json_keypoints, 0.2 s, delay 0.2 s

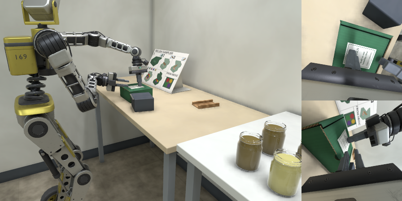R 473 41 908, 96 -20 -19, 19 -2 98, 17. L 565 43 889, 1 -21 -98, -100 -4 0, 0. Base. Camera -40 -1206 1250, 46 83 -32, 88 -48 0
{"right": {"points": [357.1, 64.9, 930.5, 469.1, 41.5, 889.8, 476.1, 41.0, 926.3]}, "left": {"points": [563.6, 68.5, 1006.5, 554.7, 43.0, 889.2, 574.7, 43.7, 889.2]}, "base": [0.0, 0.0, 0.000]}

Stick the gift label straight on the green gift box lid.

{"right": {"points": [362.2, -4.9, 970.4, 470.0, -27.5, 918.3, 480.9, -29.5, 958.5]}, "left": {"points": [545.1, 67.5, 1009.0, 535.8, 42.0, 891.7, 556.0, 42.7, 891.7]}, "base": [0.1, 0.0, 0.000]}
